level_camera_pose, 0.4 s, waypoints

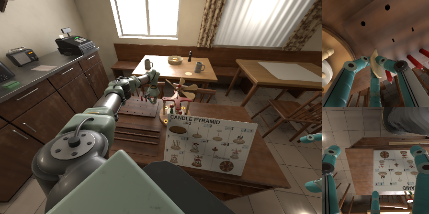R 399 278 74, 0 100 0, -77 0 64, 142, tips 0 -82 147, 71 41 147, -71 41 147. L -63 583 663, -6 100 2, -99 -6 14, 0, tips 0 9 147, 6 -5 146, -6 -5 146. Base. Head 40 44. Camera 669, 0 69 72, 100 0 0
R600569268500600500423500564142t500500500i500500500m500500500 L484646416494600502401494514000t500500500i500500500m500500500 B500500500 E500500

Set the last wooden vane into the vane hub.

L485646416493600501401493515000t500488494i491510493m510510493
